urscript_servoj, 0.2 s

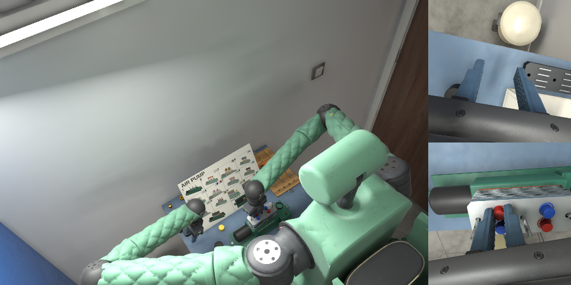R joints 67 28 -105 125 -122 82 93, 454 27 124, 0 0 -100, 17 -99 0, 14. L joints 78 60 -115 125 -123 81 -16, 535 339 124, 0 27 -96, 100 0 0, 42. Torso joints 897. Base. Camera -205 496 1636, 58 -28 -76, -53 -84 -10
servoj([1.1636, 0.4837, -1.8275, 2.1870, -2.1319, 1.4375, 1.6175]) # right
rq_move(224) # right
servoj([1.3676, 1.0528, -2.0137, 2.1875, -2.1417, 1.4069, -0.2796]) # left
rq_move(159) # left
set_torso([0.897])
set_base([0.000, 0.000, 0.0000])

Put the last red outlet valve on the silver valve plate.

servoj([1.1628, 0.4834, -1.8282, 2.1847, -2.1317, 1.4367, 1.6162]) # right
rq_move(200) # right
set_base([0.000, 0.000, -0.0003])
